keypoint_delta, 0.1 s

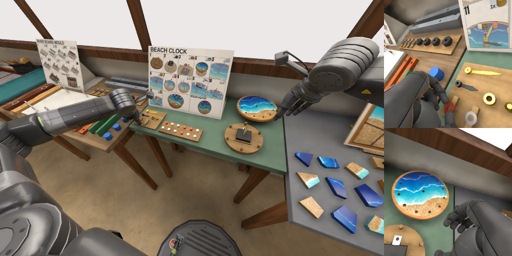R 285 330 336, -22 98 0, 64 15 75, 44, tips 15 18 125, 21 75 126, 4 79 126, -13 78 122, -28 81 109. L -303 459 457, 0 100 0, 56 0 -83, 6, tips 18 -31 106, 18 -61 108, 6 -44 67, -10 -41 60, -22 -41 55. Base. Camera 1251, -5 76 65, 100 7 0

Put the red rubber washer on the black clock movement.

R520508506487495523474496489t500509500i500494500m500488500r500488500l500489500 L499497500499499504504499497t500499499i500503499m500500500r500500500l500500500 B500500500
